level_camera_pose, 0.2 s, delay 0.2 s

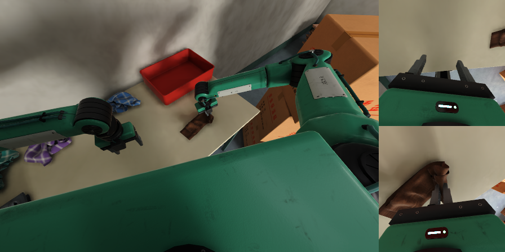R 116 630 449, 27 96 12, 90 -29 32, 8. L -235 474 178, 0 100 -1, 92 0 39, 79. Base. Head -14 60. Camera 684, 0 87 50, 100 0 0
R529658362527596512590471532008 L441619294500600499592500539079 B500500500 E500500

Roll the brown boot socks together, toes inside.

R526657360544586524577450540005
